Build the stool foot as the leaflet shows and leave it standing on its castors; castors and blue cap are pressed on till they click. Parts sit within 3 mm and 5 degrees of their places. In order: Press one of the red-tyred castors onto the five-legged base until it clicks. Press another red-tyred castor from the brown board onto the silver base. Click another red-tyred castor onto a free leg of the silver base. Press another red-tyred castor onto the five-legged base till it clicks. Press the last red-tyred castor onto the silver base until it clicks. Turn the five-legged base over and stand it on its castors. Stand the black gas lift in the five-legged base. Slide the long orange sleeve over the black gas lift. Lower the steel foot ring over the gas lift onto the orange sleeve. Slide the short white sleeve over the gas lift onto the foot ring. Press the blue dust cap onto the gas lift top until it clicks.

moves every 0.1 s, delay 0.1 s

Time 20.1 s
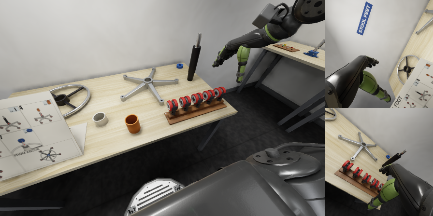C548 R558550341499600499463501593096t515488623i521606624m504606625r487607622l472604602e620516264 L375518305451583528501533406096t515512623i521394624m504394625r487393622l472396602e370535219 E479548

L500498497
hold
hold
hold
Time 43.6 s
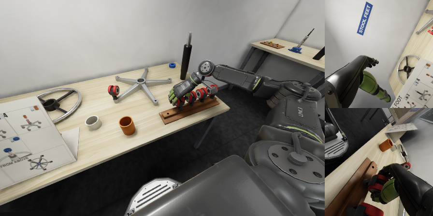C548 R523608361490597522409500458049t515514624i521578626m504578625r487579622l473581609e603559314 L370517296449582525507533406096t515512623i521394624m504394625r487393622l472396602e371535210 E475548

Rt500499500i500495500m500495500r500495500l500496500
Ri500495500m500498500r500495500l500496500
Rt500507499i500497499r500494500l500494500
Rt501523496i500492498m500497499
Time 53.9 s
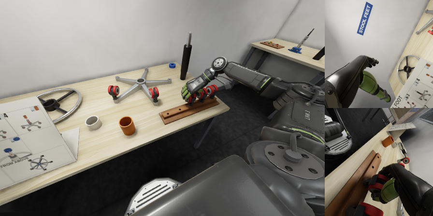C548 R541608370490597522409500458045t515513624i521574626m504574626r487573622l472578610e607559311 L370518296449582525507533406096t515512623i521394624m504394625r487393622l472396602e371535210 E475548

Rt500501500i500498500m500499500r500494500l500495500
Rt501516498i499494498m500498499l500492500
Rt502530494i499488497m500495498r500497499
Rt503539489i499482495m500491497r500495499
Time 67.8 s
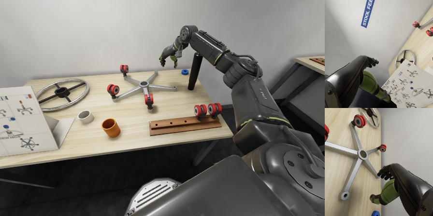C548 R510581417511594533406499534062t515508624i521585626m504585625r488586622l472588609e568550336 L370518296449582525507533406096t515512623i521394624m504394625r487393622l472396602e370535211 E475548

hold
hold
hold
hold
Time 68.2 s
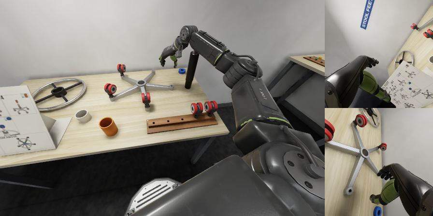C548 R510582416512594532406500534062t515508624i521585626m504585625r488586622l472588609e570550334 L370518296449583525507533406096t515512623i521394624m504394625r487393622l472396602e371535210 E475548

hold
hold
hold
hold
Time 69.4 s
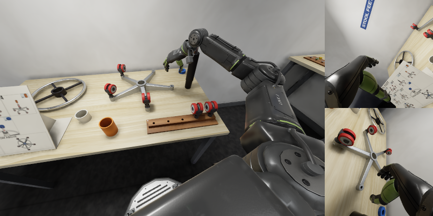C548 R519583397507594532402500521062t515508624i521585626m504585625r488586622l472588609e589553326 L370518296449582525507533406096t515512623i521394624m504394625r487393622l472396602e371535210 E475548

R526505451497489500500e540499472
R525506451497489500500
R525505452496489500500
R526505452496489500500
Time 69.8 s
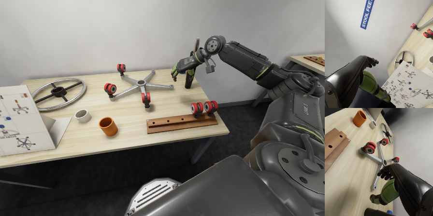C548 R530585377502596529400501505062t515508624i521585626m504585625r488586622l472588609e605553313 L370518296449582525507533406096t515512623i521394624m504394625r487393622l472396602e371535210 E475548

R526506452497489501500
R526506452497489501500
R525506453497490500500
R522508458497491500500
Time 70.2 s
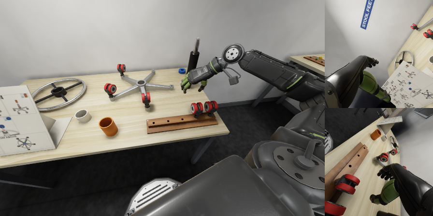C548 R541588356498596526401500489062t515508624i521585626m504585625r488586622l472588609e617551297 L370518296449582525507533406096t515512623i521394624m504394625r487393622l472396602e371535210 E475548

R515511471498493500500
R508512485
R503508495499499500500
hold
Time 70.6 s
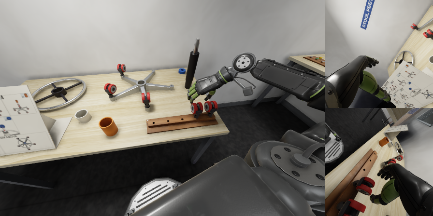C548 R545593348496597524401500483062t515508624i521585626m504585625r488586622l472588609e621549289 L370518296449582525507533406096t515512623i521394624m504394625r487393622l472396602e371535211 E475548

hold
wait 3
R499500500
R499500501
hold
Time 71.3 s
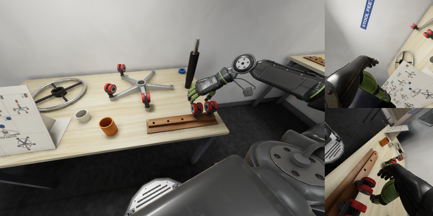C548 R545593348496597524401500483062t515508624i521585626m504585625r488586622l472588609e621549289 L370518296449582525507533406096t515512623i521394624m504394625r487393622l472396602e371535210 E475548

hold
hold
R500511498
R500523497
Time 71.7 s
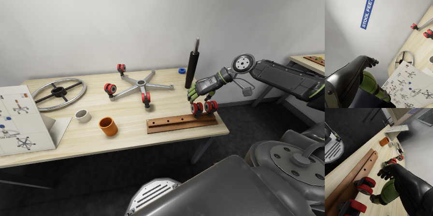C548 R545595348496597524401500483062t515508624i521585626m504585625r488586622l472588609e621549289 L370518296449582525507533406096t515512623i521394624m504394625r487393622l472396602e371535210 E475548

R500526497
R500523499
R500521499
R500518500
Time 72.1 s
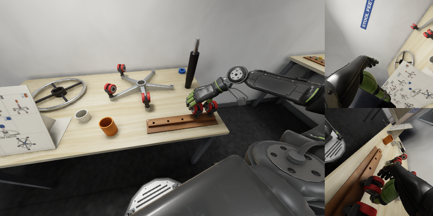C548 R545606347496597524401500483062t515508624i521585626m504585625r488586622l472588609e621549289 L370518296449582525507533406096t515512623i521394624m504394625r487393622l472396602e371535210 E475548

R500511500
hold
hold
Rt500506500i500496500m500495500r500495500l500495500
hold
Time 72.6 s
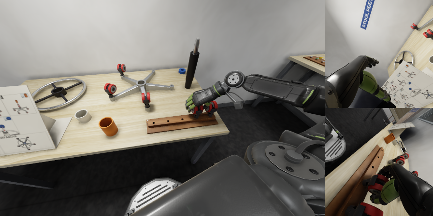C548 R545609347496597524401500483062t515508624i521585626m504585625r488586622l472588609e621549289 L370518296449582525507533406096t515512623i521394624m504394625r487393622l472396602e371535210 E475548

Ri500496500m500495500r500495500l500496500
Rt500505500i500495500m500495500r500495500l500496500
Ri500495500m500495500r500495500l500495500
Rt500504500i500495500m500495500r500495500
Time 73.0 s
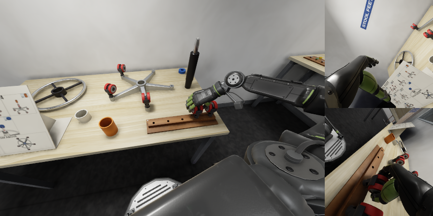C548 R545609347496597524401500483049t515514624i521579626m504578625r488579622l472581609e621549289 L370518296449582525507533406096t515512623i521394624m504394625r487393622l472396602e371535210 E475548

Rt500498500i500494500m500495500r500495500l500496500
Ri500494500m500495500r500494500l500495500
Rt499500500i500499500m500499500r500494500l500494500
Rt500516498i500495499m500499499
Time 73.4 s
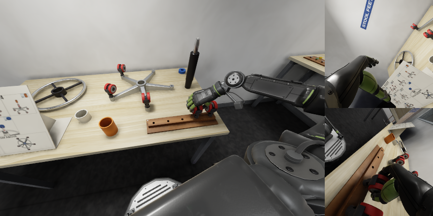C548 R545608347496597524401500483045t515513624i521573626m504573625r488573622l472575609e621549289 L370518296449582525507533406096t515512623i521394624m504394625r487393622l472396602e371535210 E475548

Rt502530494i500490497m500495498r500496499
Rt503537490i500482495m500492497r500494498
Rm500491497r500492498
Rt502535489i499479494m500489497r500493498l500498500
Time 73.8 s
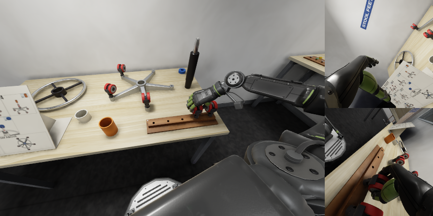C548 R545609347496597524401500483041t516517624i521573625m504573625r488572622l472572609e621549289 L370518296449582525507533406096t515512623i521394624m504394625r487393622l472396602e371535210 E475548

Ri499480495
hold
Rt502536489
R499498500
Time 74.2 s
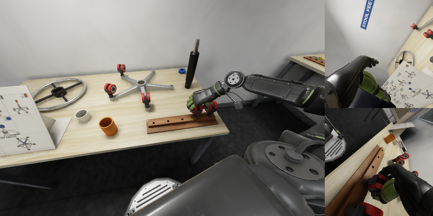C548 R545609347496597524401500483040t516517624i521573625m503572625r487572622l472570609e621549289 L370518296449582525507533406096t515512623i521394624m504394625r487393622l472396602e371535210 E475548

R499490500
R499479500
R499465501
R497456504500502500500
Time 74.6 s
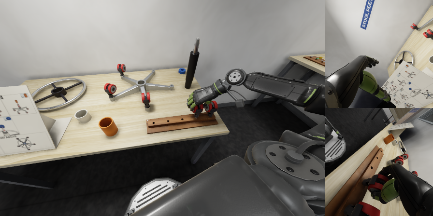C548 R545603347496597524401500483040t516517624i521573625m503572625r487571622l472570609e621549289 L370518296449582525507533406096t515512623i521394624m504394625r487393622l472396602e370535210 E475548

R492462518501507500500
R485474533501512500500
R480487544502514500500
R479495548502515499500e478508537
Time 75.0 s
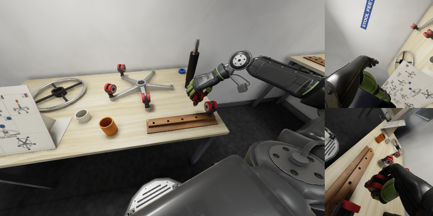C548 R541589357499597525400500495040t516517624i521573625m503572625r487571622l472570609e616551299 L370518296449582525507533406096t515512623i521394624m504394625r487393622l472396602e371535211 E475548

R479498549503516499500t500536489m501491498e477505536
R478499549503517500500e474504533
R478499548503516500500
R478499548503516499500
